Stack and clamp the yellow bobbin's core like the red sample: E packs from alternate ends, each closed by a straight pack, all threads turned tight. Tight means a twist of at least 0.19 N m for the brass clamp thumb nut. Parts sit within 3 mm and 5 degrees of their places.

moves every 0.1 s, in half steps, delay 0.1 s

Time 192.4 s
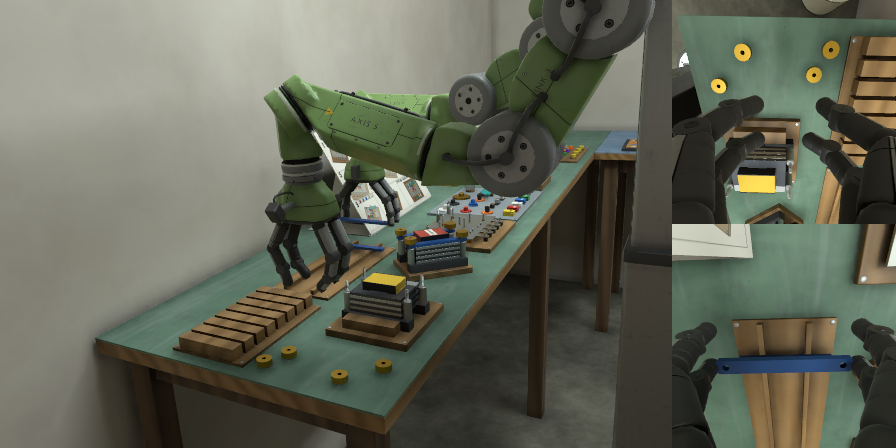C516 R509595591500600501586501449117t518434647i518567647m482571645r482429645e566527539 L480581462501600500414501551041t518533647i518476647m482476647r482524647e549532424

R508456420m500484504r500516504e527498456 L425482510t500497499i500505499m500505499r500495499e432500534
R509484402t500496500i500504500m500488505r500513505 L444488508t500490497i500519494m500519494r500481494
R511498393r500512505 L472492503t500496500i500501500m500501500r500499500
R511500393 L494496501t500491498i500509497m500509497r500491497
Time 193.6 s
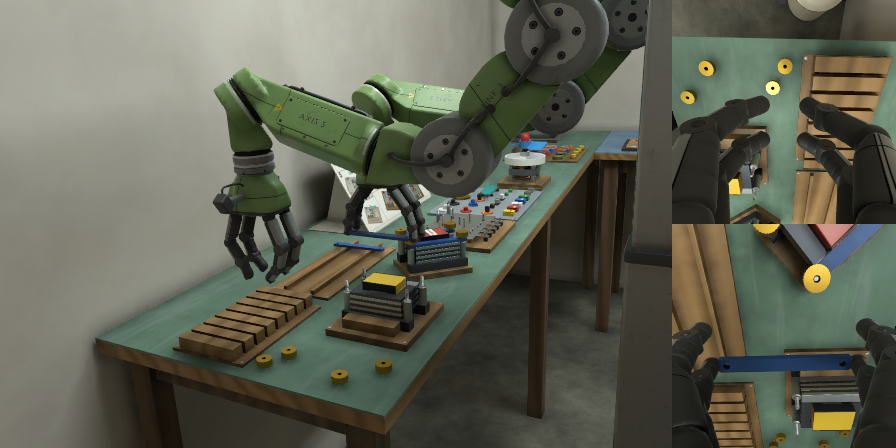C516 R515587528500600501586501449125t518429647i518571647m482571647r482429647e590530513 L465578464501600500414500551025t518521647i518479647m482479647r482521647e533533432

R512502395
R509506399
R508514416
R506518436
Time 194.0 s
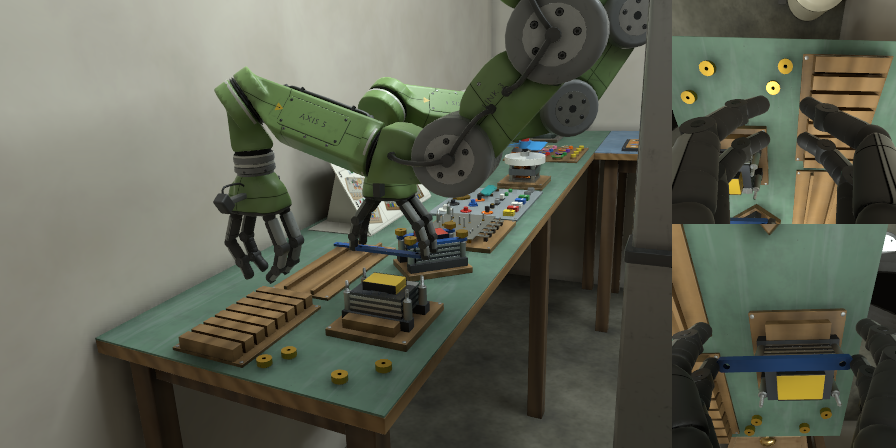C516 R517588506500600501586501449125t518429647i518571647m482571647r482429647e594531513 L465578464500600500414500551025t518521647i518479647m482479647r482521647e533533432

R504510465m500488503
R504502488
Rr500512503
hold
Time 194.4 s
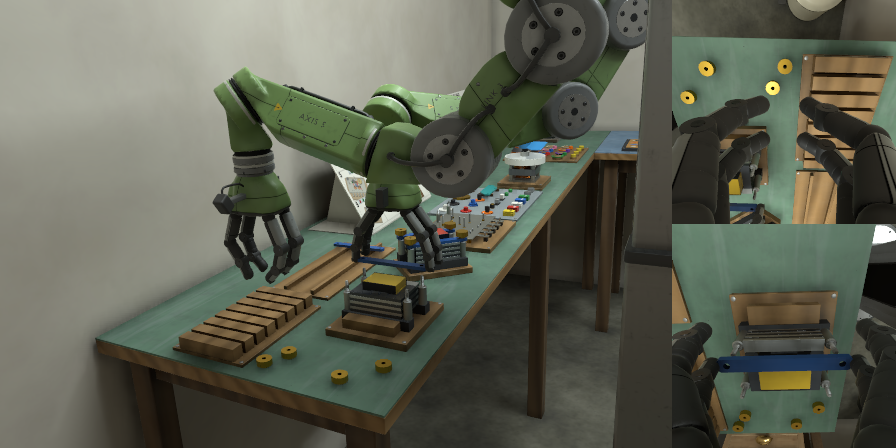C516 R518590499500600501586500449125t518429647i518571647m482571647r482429647e593532513 L465578464500600500414500551025t518521647i518479647m482479647r482521647e533533432

hold
hold
R500506500
R500512500500498500500
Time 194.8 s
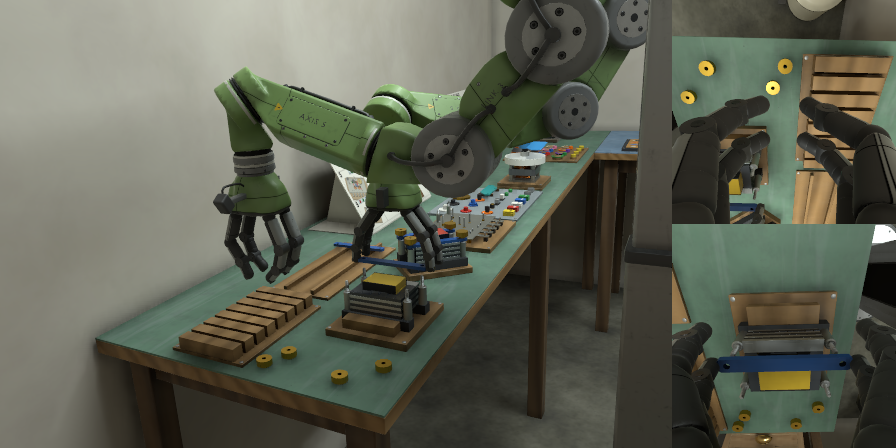C516 R518590500500600500586500449125t518429647i518571647m482571647r482429647e593532513 L465578464500600500414500551025t518521647i518479647m482479647r482521647e533533432

R502512499
R502510499
R503510501r500513502
R503510501t500499500i500501500m500489503r500512503
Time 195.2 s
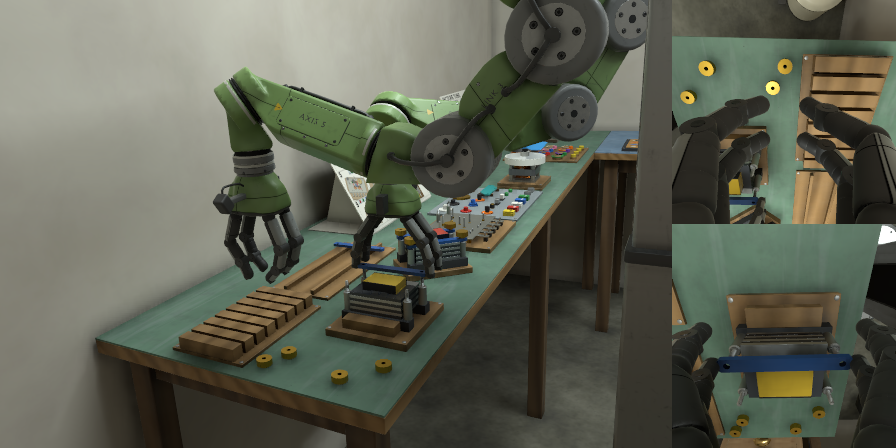C516 R518593500500600500587500450125t518429647i518571647m482571647r482429647e593533513 L465578464500600500414500551025t518521647i518479647m482479647r482521647e533533432

R502512499
R502514499m500489503r500511503
R502512499
R502510499t500498500i500502500m500492503r500508504
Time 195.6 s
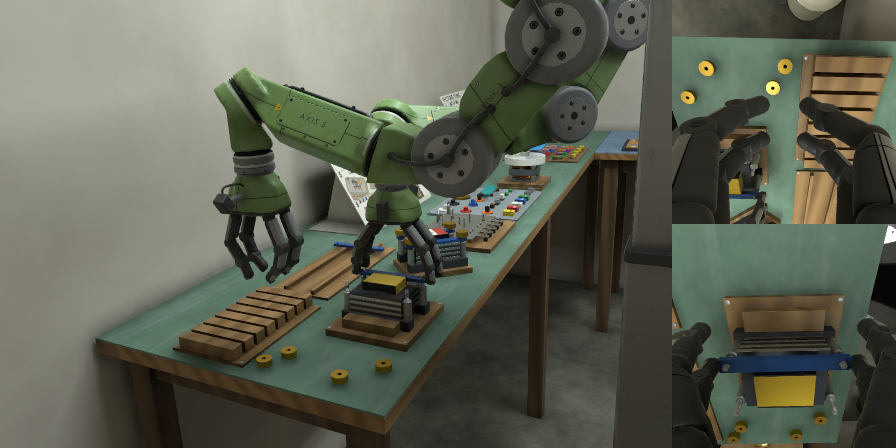C516 R518596500500600500587500450126t518428647i518572647m482571647r482429646e593534513 L465578464500600500414500551025t518521647i518479647m482479647r482521647e533533432

R502506499t500492497i500508497m500499501r500501501
Rm500502500r500499500
Rm500503499r500498499
Rm500503499r500497499
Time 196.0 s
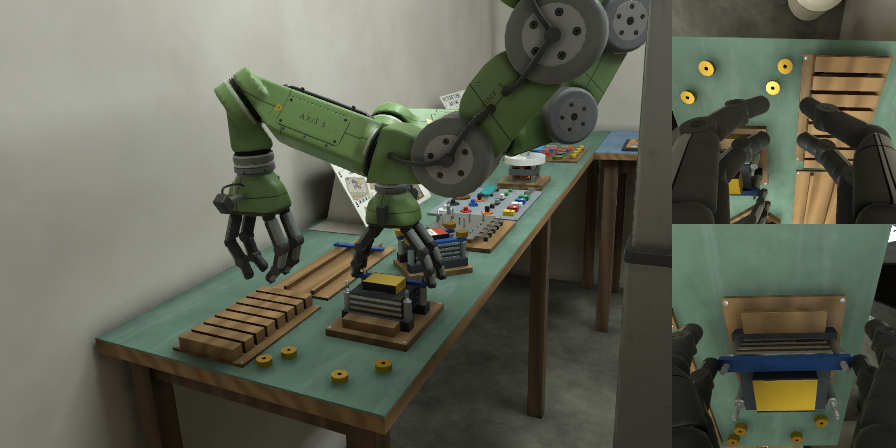C516 R517597500500600500587500450126t518421644i518578644m482573647r482428647e593534513 L465578464500600500414500551025t518521647i518479647m482479647r482521647e533533432

Rt500499499m500505497r500496498
Rm500506497r500494497
hold
hold
Rr500498499
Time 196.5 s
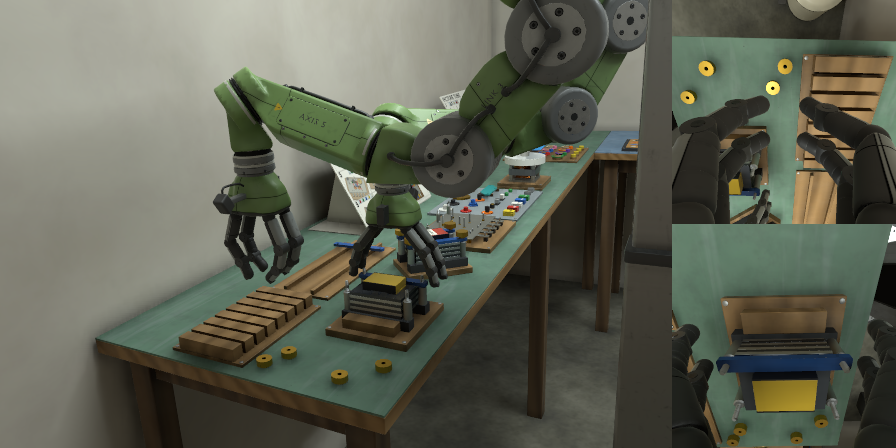C516 R518597499500600500587500450126t518420643i518579644m482579644r482422644e593534513 L465578464500600500414500551025t518521647i518479647m482479647r482521647e533533432

hold
Rr500499500
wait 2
R503486501t500502501i500497501m500498501r500502501
R502470503t500506503i500491503m500492503r500508503
R499452522t500502501i500497501m500498501r500503501
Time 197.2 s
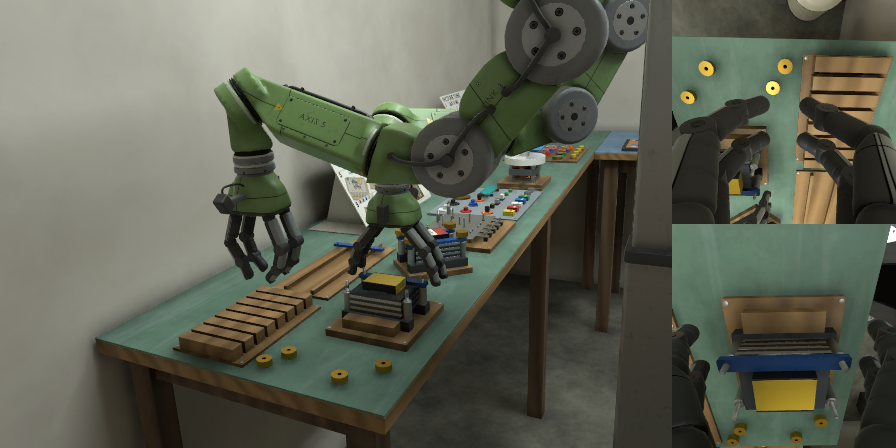C516 R518596500500600500587500450126t518420643i518579644m482579643r482420643e593534513 L465578464500600500414500551025t518521647i518479647m482479647r482521647e533533432

R496446547t500504502i500493503m500494503r500507503
R490464573t500498499i500505499m500503499r500497499
R488488593m500503499
R487500599i500505498
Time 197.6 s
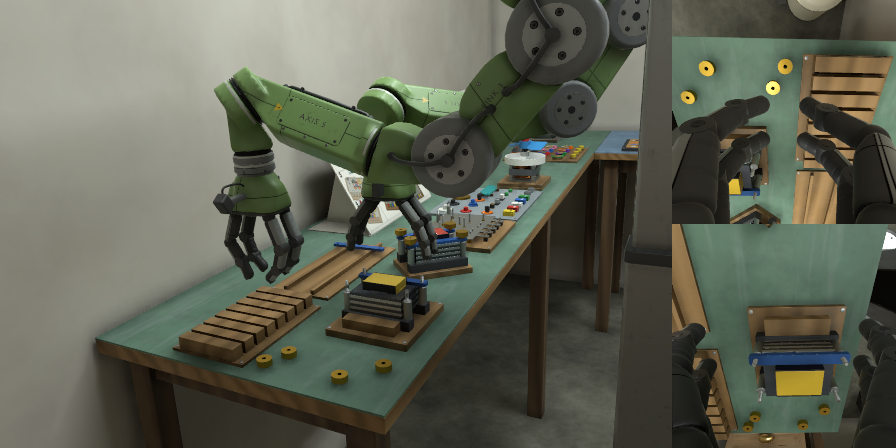C516 R516587509500600500587500450126t518424645i518573646m482574646r482426646e593531513 L465578464500600500414500551025t518521647i518479647m482479647r482521647e533533432

R486502602
R486502602
R488502601
R488500601
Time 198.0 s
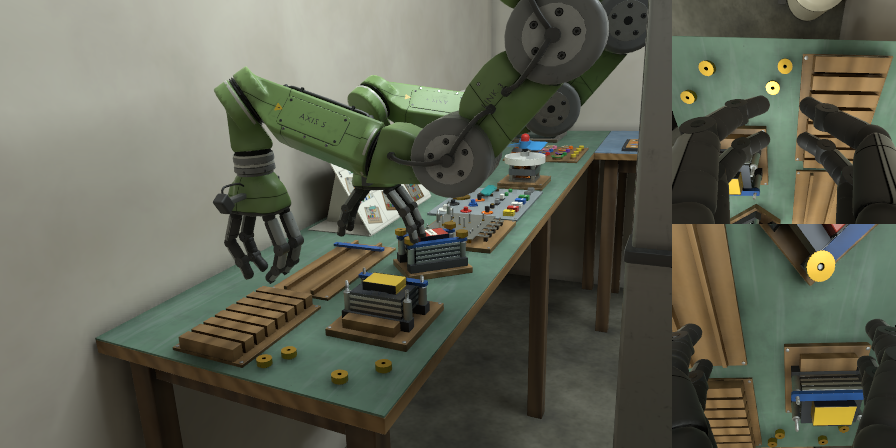C516 R513587532500600499587499450126t518422644i518578644m482578644r482422644e587530514 L465578464500600500414500551025t518521647i518479647m482479647r482521647e533533432

R486500602
R485500600
R485500600
R486502602
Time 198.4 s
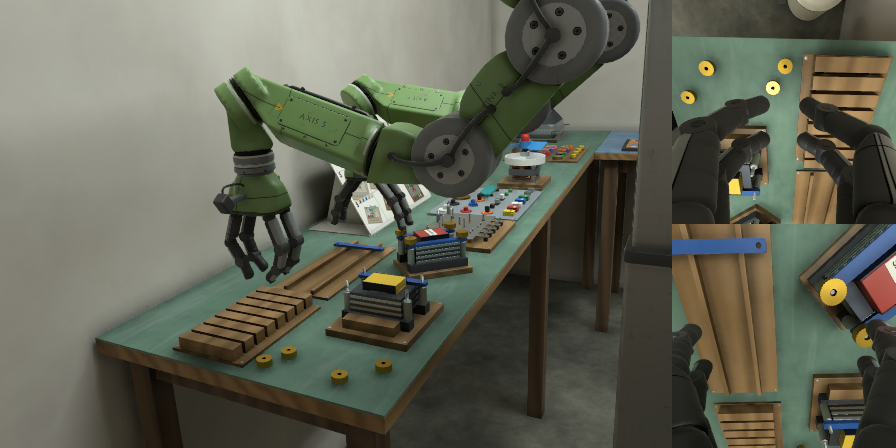C516 R509587554500600499587499450126t518422644i518578644m482578644r482422644e578529520 L465578464500600500414500551025t518521647i518479647m482479647r482521647e533533432

R487508599
R491528590
R494548579
R496554559501502502500
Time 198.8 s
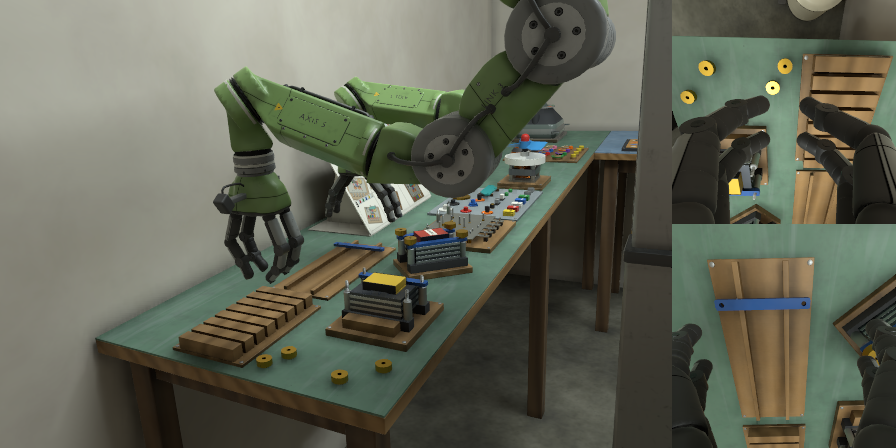C516 R506591575501600499587499450126t518422644i518578644m482578644r482422644e569527530 L465578464500600500414500551025t518521647i518479647m482479647r482521647e533533432

R498546539
R500528519
hold
hold
